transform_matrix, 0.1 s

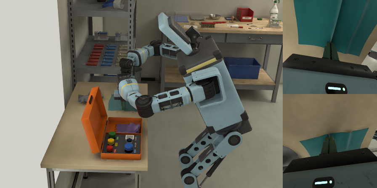R 517 -219 15, -2 14 -99, -100 -2 2, 2. L 520 0 15, -1 -13 -99, -100 -2 1, 2. Base. Camera 379 2057 1052, 1 -91 -41, -100 -3 3
right matrix: 0.021 -1.000 -0.022 0.517 -0.990 -0.024 0.138 -0.219 -0.138 0.019 -0.990 0.015; gripper: 0.002
left matrix: 0.016 -1.000 -0.007 0.520 -0.991 -0.015 -0.132 0.000 0.132 0.009 -0.991 0.015; gripper: 0.002
base: 0.000 0.000 0.000

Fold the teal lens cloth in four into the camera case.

right matrix: 0.021 -1.000 -0.017 0.518 -0.990 -0.023 0.138 -0.219 -0.138 0.014 -0.990 0.025; gripper: 0.000
left matrix: 0.017 -1.000 -0.008 0.520 -0.991 -0.016 -0.132 0.000 0.132 0.010 -0.991 0.025; gripper: 0.000
